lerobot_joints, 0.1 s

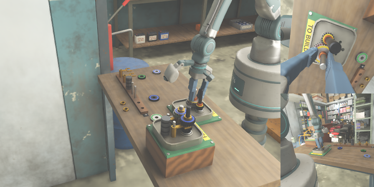R joints -26 33 121 -3 20 106, 465 204 871, 9 2 -100, 97 23 10, 28. Torso joints 196. Base. Camera 846 1301 1567, -11 -85 -51, -99 13 0
{"j1.pos": -25.8, "j2.pos": 33.3, "j3.pos": 121.0, "j4.pos": -3.4, "j5.pos": 20.2, "j6.pos": 105.7, "grip.pos": 31, "t1.pos": 195.9, "forward.pos": 0.0, "left.pos": 0.0, "turn_left.pos": 0.0}

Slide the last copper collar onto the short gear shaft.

{"j1.pos": -25.6, "j2.pos": 32.5, "j3.pos": 120.7, "j4.pos": -3.0, "j5.pos": 21.2, "j6.pos": 105.2, "grip.pos": 31, "t1.pos": 195.9, "forward.pos": 0.2, "left.pos": 0.1, "turn_left.pos": 0.0}
